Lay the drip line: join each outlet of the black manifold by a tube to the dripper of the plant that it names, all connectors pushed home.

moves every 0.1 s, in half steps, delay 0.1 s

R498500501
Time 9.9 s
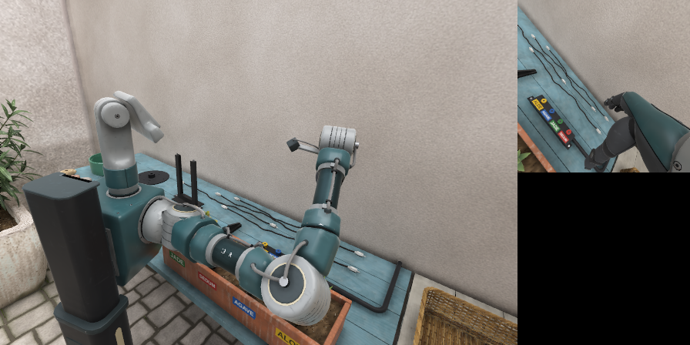C524 R552590416500600500531500595096t515488623i521606624m504606625r487607622l472604602e521590331

Rm500498500
Ri498500500m500481499r500489501l500498501
R497498500i496500500m500456485r500458494l502476507
Ri495500500m502445462r502437467l506446496
Rm502459456r503450447l507439468
Ri498500500m502483469r502477457l505462455
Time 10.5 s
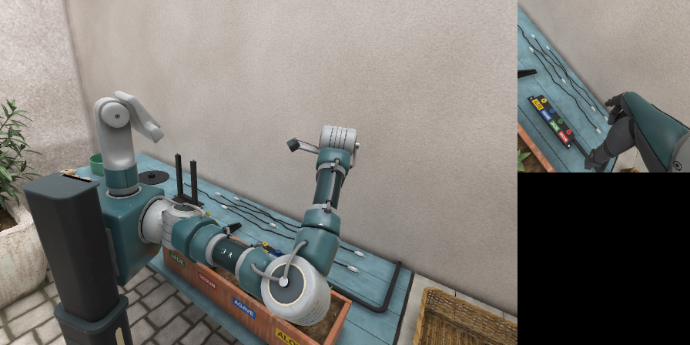C524 R552590416500600500531500595072t515488623i516604624m506545585r490540580l478541586e521590330

Rl501489465
Rm500499494l500500486
Ri500499500m500500496r500501495l500501494
R497486502t500506501i500494501m500500497
R497468502t500511501i500489501
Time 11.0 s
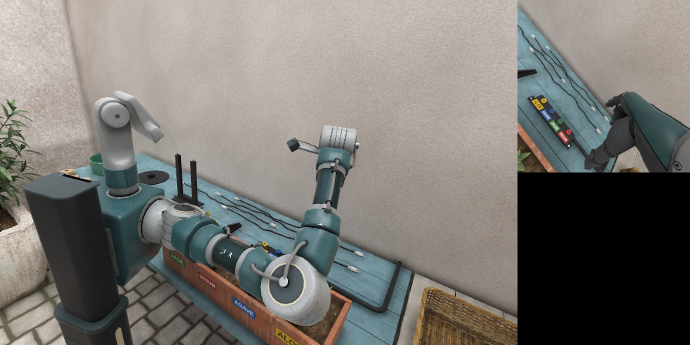C524 R552589416500600500531500595069t515489623i516603624m506544575r490540567l478539561e521589331

R497468502t500512501i500486498
R497482502t500511499i499486492
Rt500511493i500486484
Rt500512485i501489485
Rt500511484i501490491
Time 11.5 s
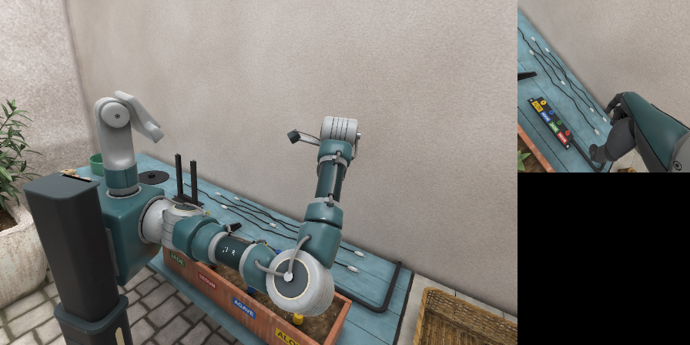C524 R551585416500600500531500595037t516510618i516579610m506544575r490540566l478539560e523589333

Rt501509489i502490498
Rt501512495i500495500
R496498501t501510498i500495500
Rt500504499i500497499
Ri500497500
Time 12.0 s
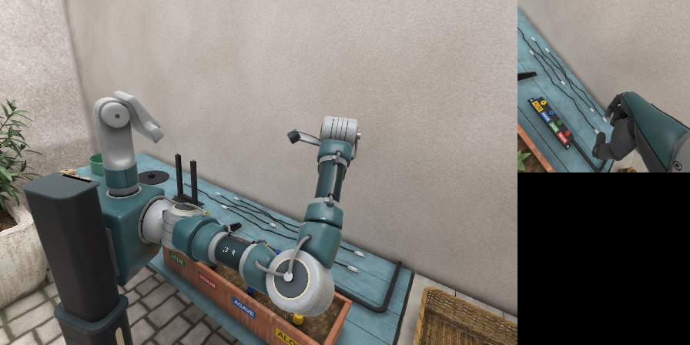C524 R551585416500600500531500595017t517524606i517568608m506544575r490540566l478539560e523589333

Rt500499500i500498500
Rt501502500
R498498501i501496499m500500499l501500499
R498492501i500499500e500494500
R498482501t500504499i501496498r500500499e500484500
R496470501t500501500i500502500m500500501r500499500e499472498
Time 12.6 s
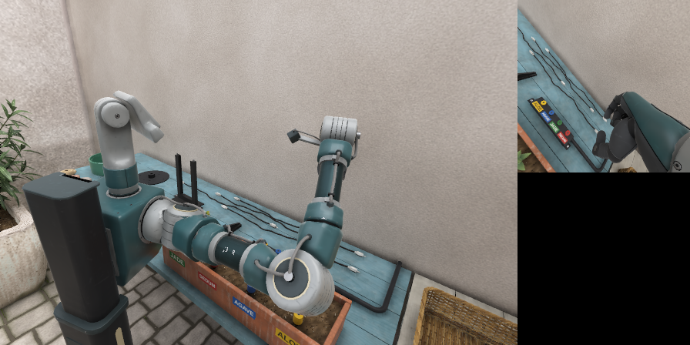C524 R551584416500600500531500595014t517526606i518566608m506544574r490540566l479539559e523587333

R496460501r500499500e500464500
R497452500i499502501r500500501e502460503
R498448501r500501500e504458505
R498454501e502458503
R497454502e501458502
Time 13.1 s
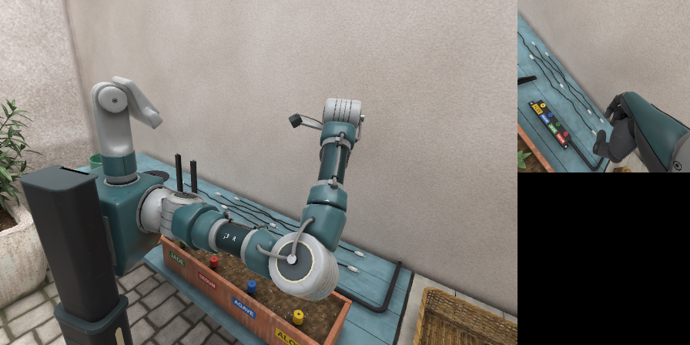C524 R551573416500600500531500595014t517527606i517567608m506544575r490540566l479539559e524577334

R497458502e499460498
R497460502e499462498
R497462500e499464498
R497462500e499464498
R497462500e500464500
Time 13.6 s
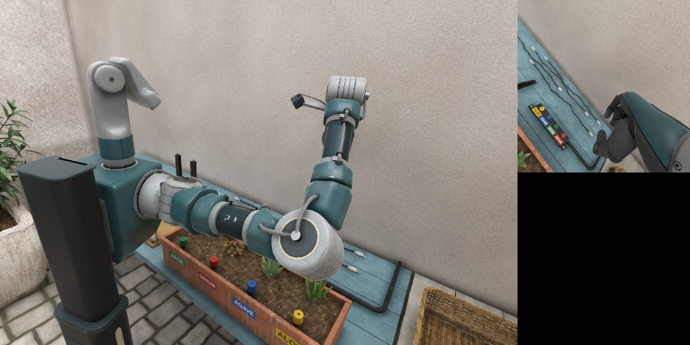C524 R551563416500600500531500595014t517527606i517567608m506544575r490540566l479539559e524566334

R498462501e500464500
R498464501e499466498
R497468502e499468498
R496466501e500470500
R497468500e502470499
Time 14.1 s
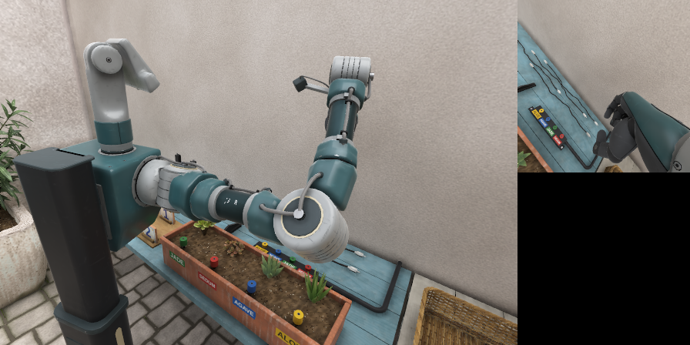C524 R551553416500600500531500595014t517527606i517567608m506544575r490540566l479539559e524557334

R497460500e502464499
R498456501e499456498
R497458502e499456498
R496456501e499458498
R496456501e499458498
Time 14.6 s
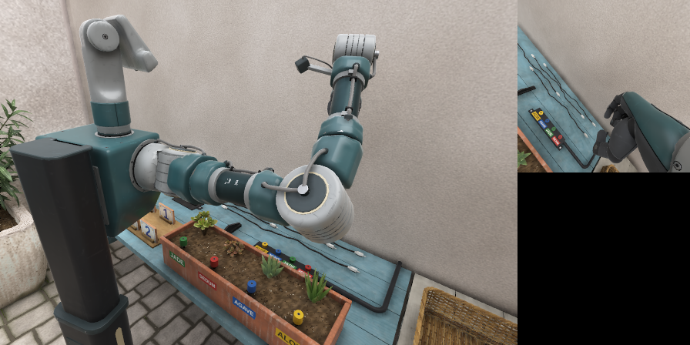C524 R551542416500600500531500595014t517527606i517567608m506544575r490540566l479539559e524547334

R497458500e499460498
R498466501e496462495
R498478501e494470492
R498490501e495484494
R497496500e500500497
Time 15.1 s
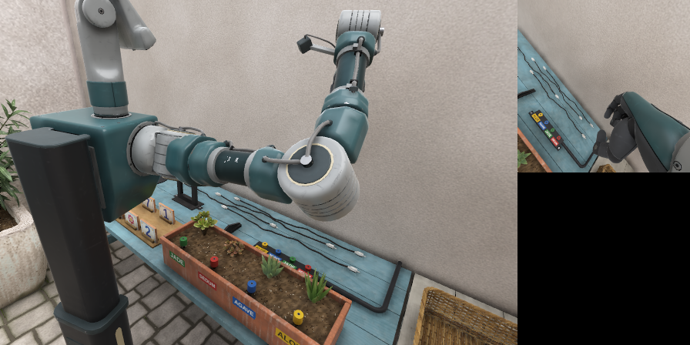C524 R551535416500600500531500595014t517527606i517567608m506544575r490540566l479539559e523538333

Re501500502
hold
hold
hold
B499496500
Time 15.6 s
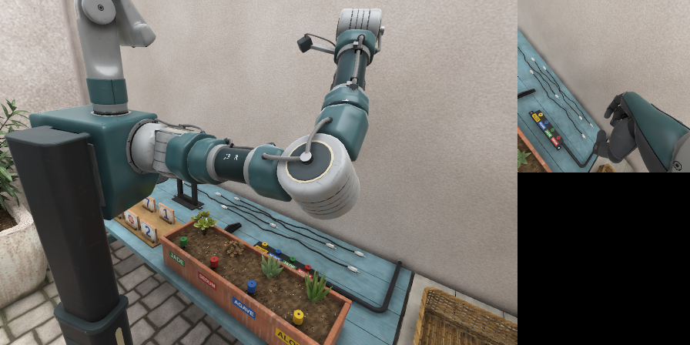C524 R551535416500600500531500595014t517527606i517567608m506544575r490540566l479539559e523538333

B498488500
B496478500
B494470500
B493464500
B492459500
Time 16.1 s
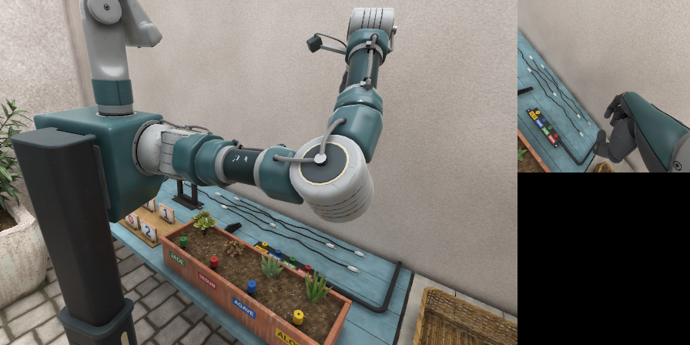C524 R560535412500600500531500595014t517527606i517567608m506544575r490540566l479539559e533538328

B492457500
B492457500
B492460500
B493465500
B495472501
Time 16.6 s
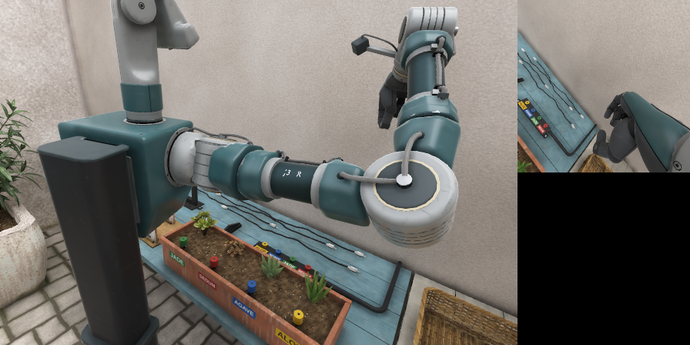C524 R581535399500600500531500595014t517527606i517567608m506544575r490540566l479539559e552538317

B497480500
B498488500
hold
hold
hold
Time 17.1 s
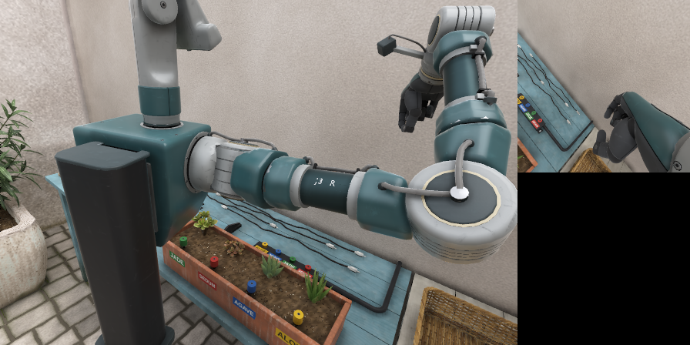C524 R586535397500600500531500595014t517527606i517567608m506544575r490540566l479539559e558538314

hold
hold
hold
hold
hold
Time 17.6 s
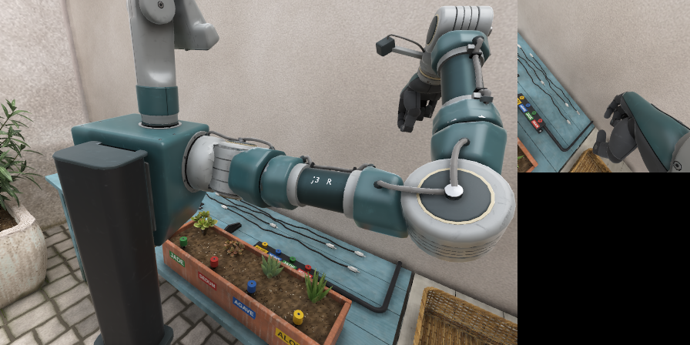C524 R586535397500600500531500595014t517527606i517567608m506544575r490540566l479539559e558538314

hold
R497500502
R499504506498500501500
R504512512498502504500
R507522522496502508500e515510516
R509532534496504511500e524516527
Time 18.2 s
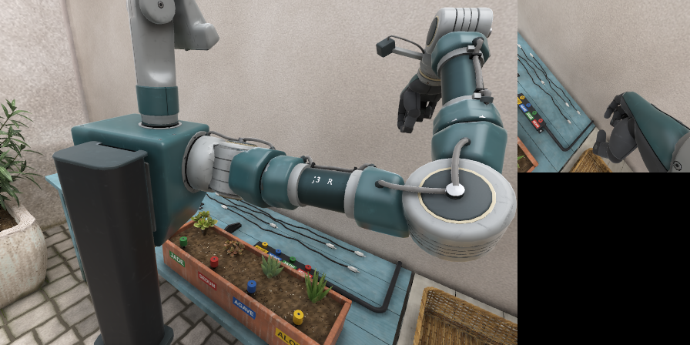C524 R586537398498600499532502595014t517527606i517567608m506544575r490540566l479539559e559539316

R510542543494504515500e529518538
R510554553491506517500e531518544
R508564562489508519500e535522551
R505572572486508518500e537524560
R501582580485508519500e537526567
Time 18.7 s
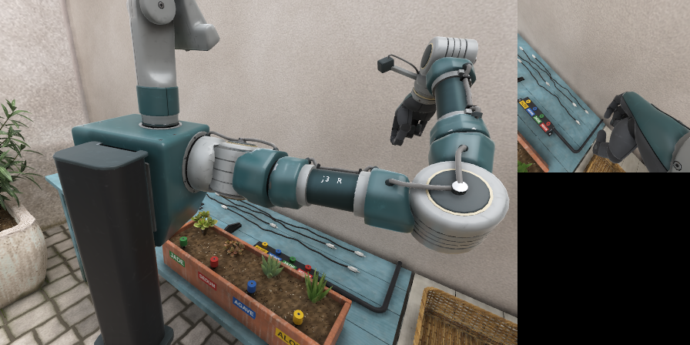C524 R589550411483598492536514592014t517527606i517567608m506544575r490540566l479539559e568544328

R493592586479510519500e538530579
R484598593476510518500
R473606596473510514500
R462612598470510510500e526532602
R452614598469508506500e519530609
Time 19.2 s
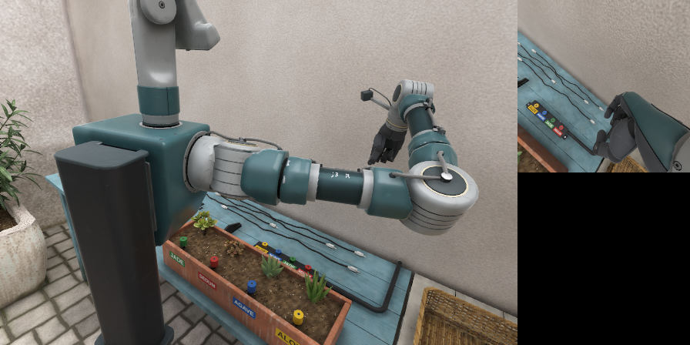C524 R584579436465589472539541582014t517527606i517567608m506544575r490540566l479539559e576552353

R444614594467508500500e509526617
R435612589465508494500e500524621
R426610585466506489500e490524621
R422608578468504482500e480524622
R420602570472504476500e470524622
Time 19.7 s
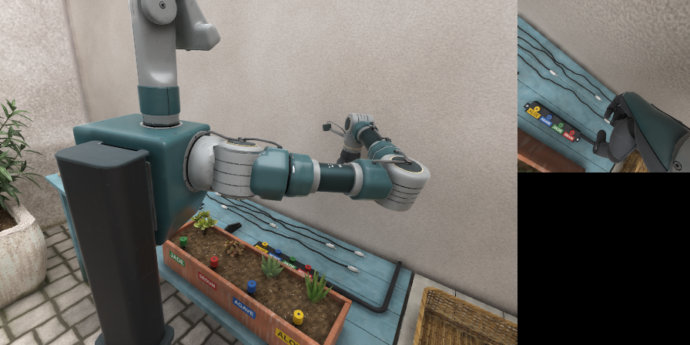C524 R567608458467579448547562563014t517527606i517567608m506544575r490540566l479539559e575559385

R421594561475502471500e462518618
R423586557480500465500e454512614
R426574552484498459500e446510610
R431564548488496459500e440508602
R436556545493494458500e435506593
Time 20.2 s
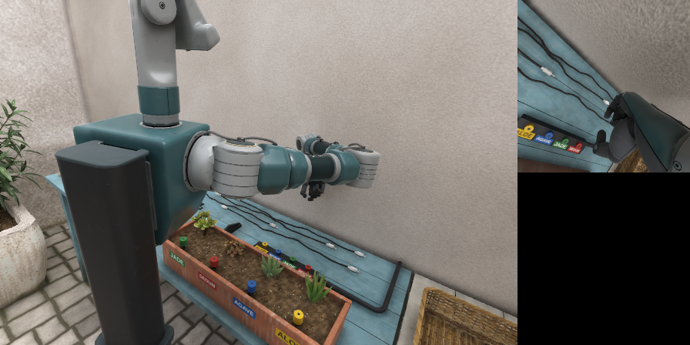C524 R550629472488574434563557553014t517527606i517567608m506544575r490540566l479539559e563562414

R442546542498492458500e434506581
R448536540504490459500e432504575
R451528538507490459500e433502564
R455520537509490463500e432500560
R460512536511490466500e438500548
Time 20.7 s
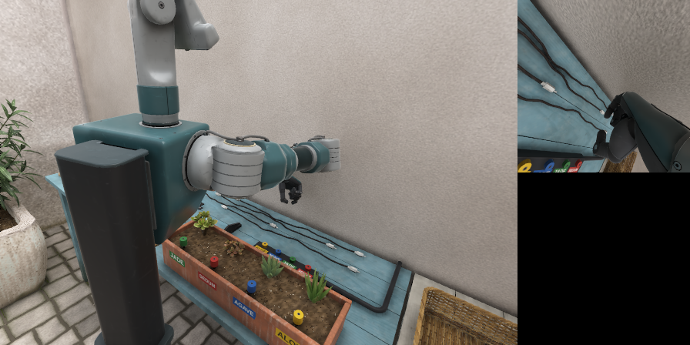C524 R538639482521573435575531558014t517527606i517567608m506544575r490540566l479539559e545563433

R464506533512488470500e443498541
R468502527512488473500e450498534
R473500524510490477500e455498527
R479498522509492483500e463498521
R482498516507494487500
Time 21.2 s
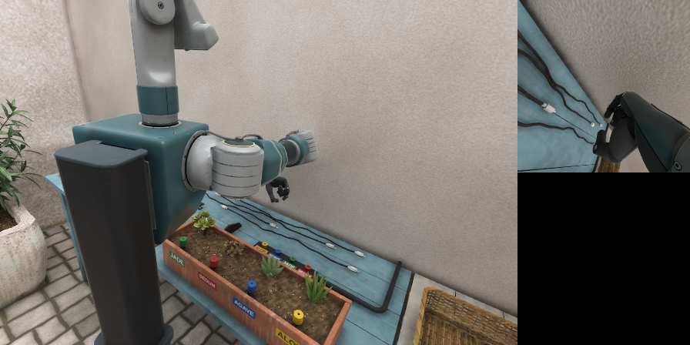C524 R531641491544571445574506567014t517527606i517567608m506544575r490540566l479539559e533562441

R487498510505496491500
hold
R497498500502500499500
hold
hold
